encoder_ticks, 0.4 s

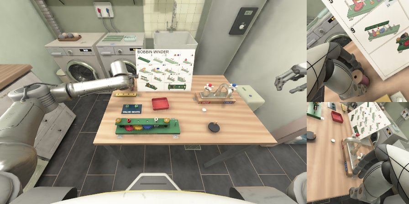R joints 72 108 -73 86 140 -72 -65, 492 -617 203, 0 0 -100, 57 82 0, 29, tips 15 28 134, 25 73 135, 7 73 135, -11 43 71. L joints 63 49 -69 104 40 -72 74, 718 158 26, 0 0 -100, -100 0 0, 23, tips 15 -30 135, 26 -68 136, 7 -69 135, -11 -43 71. Torso joints 637. Base. Head 0 48. Camera 134 -2 514, 67 0 -75, 0 -100 0
2870,3277,1213,3029,3645,1224,1308,29,15,28,134,25,73,135,7,73,135,-11,43,71,2761,2604,1268,3236,2505,1224,2888,23,15,-30,135,26,-68,136,7,-69,135,-11,-43,71,637,0,0,2048,2048,2594

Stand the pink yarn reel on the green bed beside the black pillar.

2870,3277,1213,3029,3645,1224,1307,29,14,27,134,25,73,135,7,74,135,-11,44,71,2783,2614,1285,3254,2534,1198,2882,7,16,-38,133,25,-63,135,7,-65,135,-11,-44,70,638,0,0,2048,2047,2594
